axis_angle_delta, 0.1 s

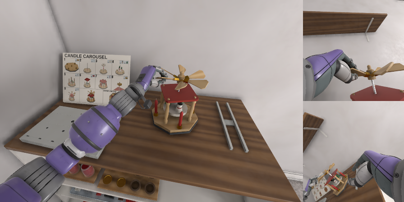R 437 -456 1020, 32 93 -18, 95 -33 1, 15, tips 15 26 125, 15 68 126, 7 43 74, -10 41 66. L 702 44 1052, 70 -57 -42, -54 -5 -84, 0, tips 15 -38 124, 24 -53 125, 7 -53 125, -10 -42 57. Base. Head 9 36. Camera 177 14 1314, 80 12 -59, 15 -99 0

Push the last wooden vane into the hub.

right position: 0.0 0.0 0.0; gripper: 1.5; thumb: 0.0 0.0 0.0; index: 0.0 0.0 0.0; middle: 0.0 0.0 0.0; ring: 0.0 0.0 -0.1
left position: 1.2 0.7 0.0; rotation: -0.06 -0.01 -1.00 8.0; thumb: 0.1 -0.6 -0.1; index: -0.1 0.3 -0.1; middle: 0.0 0.3 -0.1; ring: 0.0 0.1 0.1
base: 0.0 0.0 0.0
